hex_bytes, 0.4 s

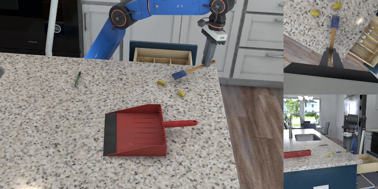R 327 857 1556, -11 99 -3, -35 -1 94, 16. Camera 1849, 3 56 83, 100 -5 0

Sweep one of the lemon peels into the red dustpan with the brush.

9C884B926800800800FF2
